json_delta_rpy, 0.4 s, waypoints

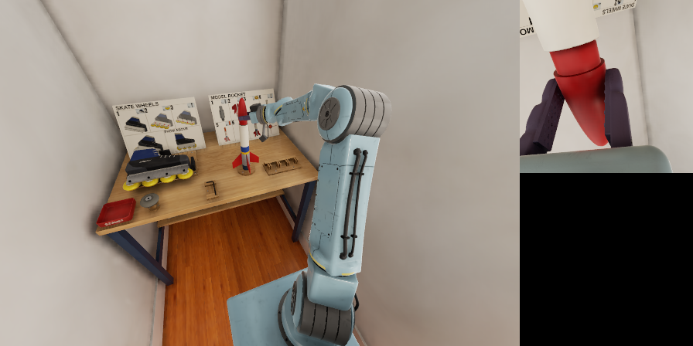R 693 5 303, 67 67 -30, -71 71 1, 37. Camera 19 158 617, 70 -24 -67, -32 -95 0

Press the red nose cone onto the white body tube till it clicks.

{"arm": {"position": {"x": 0.0, "y": 0.0, "z": -3.6}, "grip": 0.00}}
